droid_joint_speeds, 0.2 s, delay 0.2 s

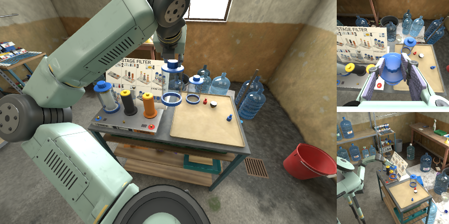R joints -52 105 46 117 92 96 -53, 696 -84 376, 67 -18 -72, -26 -97 0, 40. Torso joints 584. Camera 237 -10 556, 70 -9 -70, -12 -99 0

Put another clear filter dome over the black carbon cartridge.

[-0.22, -0.01, -0.03, -0.36, 0.12, 0.03, 0.33, 0.75, -0.001]
